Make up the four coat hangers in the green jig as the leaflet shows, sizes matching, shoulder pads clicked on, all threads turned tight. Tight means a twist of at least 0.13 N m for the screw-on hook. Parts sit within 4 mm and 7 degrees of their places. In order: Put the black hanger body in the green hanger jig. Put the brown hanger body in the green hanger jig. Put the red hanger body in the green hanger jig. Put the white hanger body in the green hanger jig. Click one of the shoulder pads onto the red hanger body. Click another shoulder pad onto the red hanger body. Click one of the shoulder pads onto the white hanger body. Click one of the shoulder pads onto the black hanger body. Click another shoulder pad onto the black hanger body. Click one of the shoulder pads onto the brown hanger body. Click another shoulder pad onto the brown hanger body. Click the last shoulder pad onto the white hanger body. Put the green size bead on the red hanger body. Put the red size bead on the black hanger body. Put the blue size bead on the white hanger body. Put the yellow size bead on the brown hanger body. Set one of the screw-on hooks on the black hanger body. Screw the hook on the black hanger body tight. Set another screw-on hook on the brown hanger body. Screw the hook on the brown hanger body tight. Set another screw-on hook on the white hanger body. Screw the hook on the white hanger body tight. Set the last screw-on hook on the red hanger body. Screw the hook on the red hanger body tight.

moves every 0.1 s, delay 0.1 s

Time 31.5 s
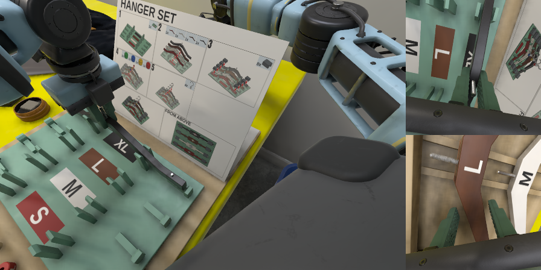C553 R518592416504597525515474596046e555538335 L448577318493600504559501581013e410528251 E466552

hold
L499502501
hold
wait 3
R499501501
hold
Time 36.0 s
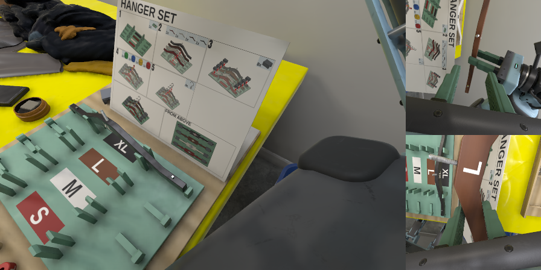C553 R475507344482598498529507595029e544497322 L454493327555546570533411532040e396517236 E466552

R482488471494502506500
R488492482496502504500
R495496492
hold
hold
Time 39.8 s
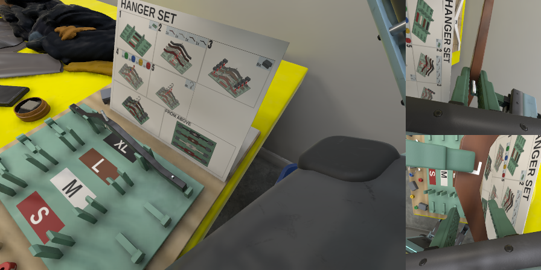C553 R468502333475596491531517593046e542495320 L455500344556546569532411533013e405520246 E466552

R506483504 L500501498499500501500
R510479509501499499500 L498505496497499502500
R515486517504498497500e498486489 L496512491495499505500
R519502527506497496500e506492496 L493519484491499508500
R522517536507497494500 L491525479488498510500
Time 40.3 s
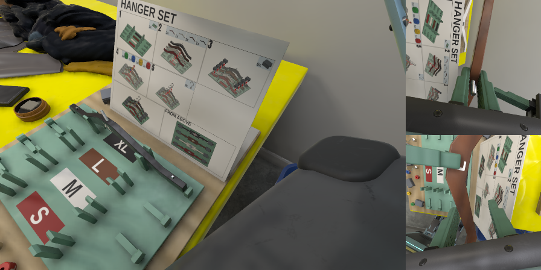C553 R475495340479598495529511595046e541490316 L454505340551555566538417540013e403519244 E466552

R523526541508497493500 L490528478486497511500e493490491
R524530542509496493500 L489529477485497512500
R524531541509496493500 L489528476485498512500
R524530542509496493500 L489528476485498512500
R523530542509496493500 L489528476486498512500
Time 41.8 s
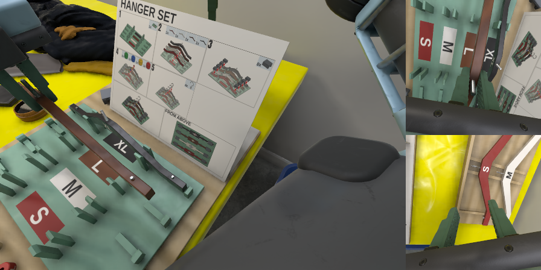C553 R507549397503597526513474596046e559514331 L438551304493599508559498580013e399513237 E466552

R515545523 L499541499e493520501
R515546523 L500530500e495516501
R515544523 L500516500500500500500e498508501
R514542522 L501506500
R511536518 L500501500
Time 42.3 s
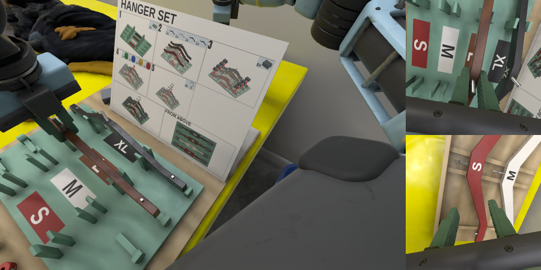C553 R515573410503597525514474596046e560526334 L437567303492600506559500581013e396521238 E466552

R508526512
R505513507
R502504503
hold
hold
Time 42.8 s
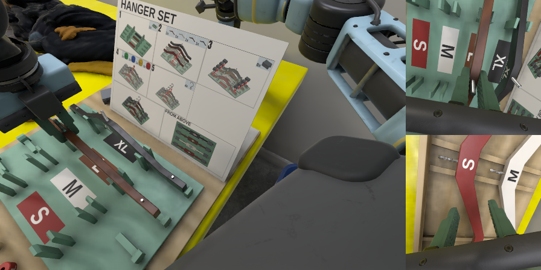C553 R518583415503597526514474596046e557533335 L437568303492600506559500581013e396521238 E466552

R500506500 L501502502498500498500
R500512501 L502506504497500496500
R500518502500501500500 L502511503498501497500
R500521502 L501513501
R500521502500501500500 L499512500
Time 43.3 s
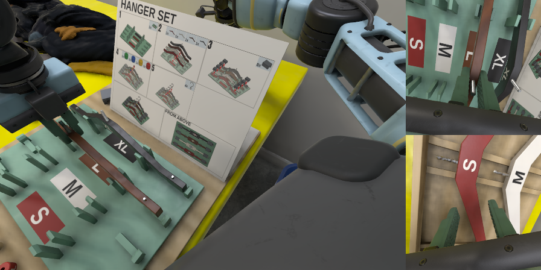C553 R518589415503597526514474596046e556535335 L438571304496600503560500580013e396523239 E466552

R500518502 L498510501
R500513501 L498507502
R500509500 L498503502
L499502501500500501500
R500501500 L500504501501500501500
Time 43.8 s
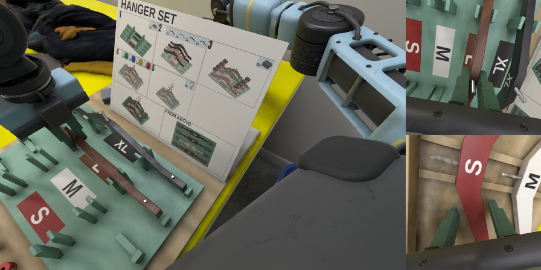C553 R518596416503597525515474595046e554539335 L437575305496600503560500580013e396526239 E466552

L500505500502500502500
L500505500
L500505500501500501500
L500505500501500501500
hold
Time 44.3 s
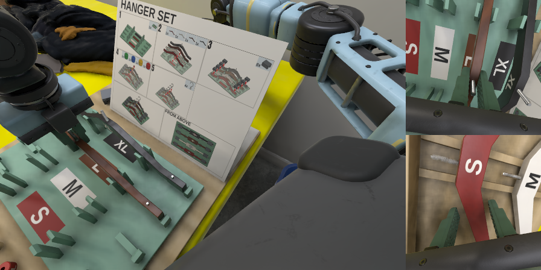C553 R518596416503597525515474595046e554539335 L437577305493600505559500580013e395527239 E466552

hold
R500501501500500500460 L499501501500500500523
R500501501500500500460
R500500500500500500464
hold
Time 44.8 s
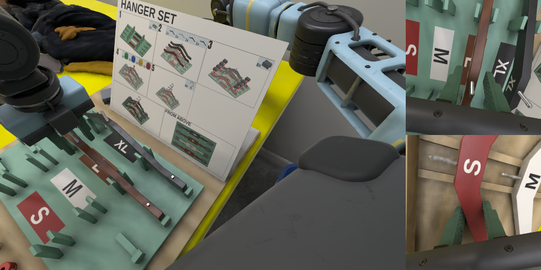C553 R518596416503597525515474596029e554539335 L437578305492600506559500580036e396527239 E466552

R500499500 L501498499
R500494500 L501493499
R499486499 L500484500
R498474496 L501472501501500499500
R497463494 L503462502503501498504e503479497
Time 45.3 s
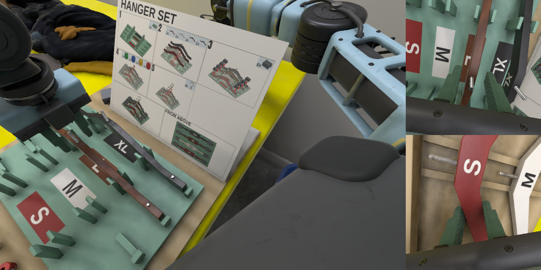C553 R518593415503597525515475596029e555538335 L437573305492600506559500580036e396525239 E466552

R495457489 L505459505506501495500e501478494
R491455484 L506459508509501492500e498484492
R487454480 L508461511511502490500e496492492
R485454478e504473496 L509462512513502489500
R485454477 L510462513514502489500
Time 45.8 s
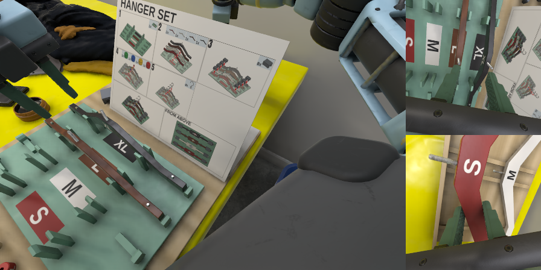C553 R514569407503597526515474595029e560526334 L441551309506598521560480577040e396516236 E466552

R484454476 L510461513514502489500
R485455476 L510462513513503489500
R485454477 L510461513513503488500
R485454477 L510461513514502488500
R484454476 L510461513514502488500e499498498
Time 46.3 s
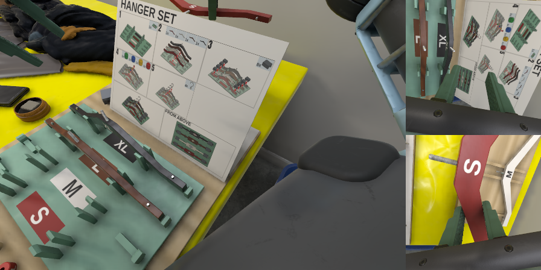C553 R505542393504597526515474595029e558511330 L447528316529584545554446565040e393515233 E466552

R483456474499501501500 L509461513514502489500e499497497
R482461472498501502500 L510460512514502489500
R479467467495502504500 L510459512514502488500
R476473461493503506500 L510460512514503488500
R473477458492504508500 L509462512513503489500
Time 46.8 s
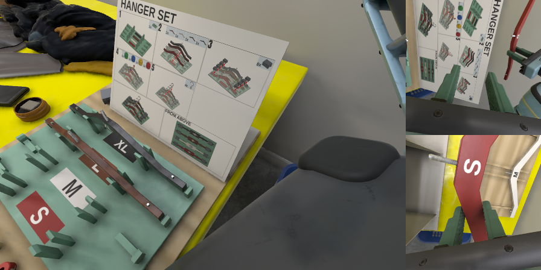C553 R496523378500598520518480596029e553503326 L451508322546565561544424548040e394515233 E466552

R473480456491504508500 L508465510512502490500e503500504
R473480455491504508500 L506472508509501492500e502498501
R473479455491504508500e492489493 L504482505506501495500
R472479456491504508500e491489492 L502491502
R472479456491504508500e490491493 L500498501501500499500
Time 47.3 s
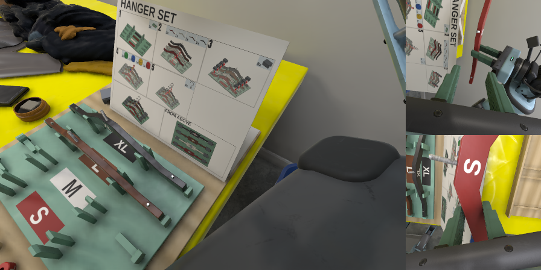C553 R481512354487599505527499596029e549498323 L454493327556547569533412533040e395514234 E466552

R473480457491503508500e490492493 L500500500
R476481461492503507500
R482486470494503505500
R488490481496502504500
R494496491
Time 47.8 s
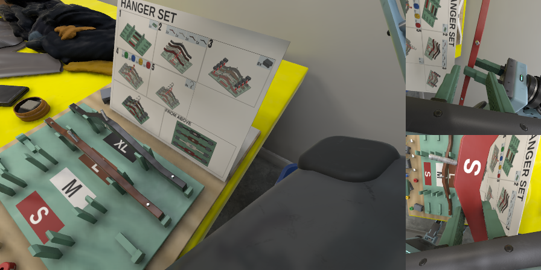C553 R469503334476597493532515594029e544493319 L455492327556546569532411533040e395514234 E466552

R499499498499500501500
R500500500
hold
hold
hold
L499503507
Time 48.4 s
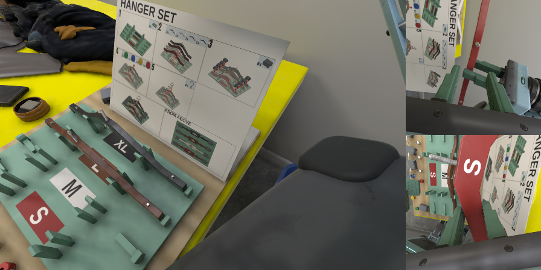C553 R468502333474596491532517593029e543493319 L455492327556546569532411533040e395514234 E466552

L499506516
L499510525
L499512530
L500512529
L503511524
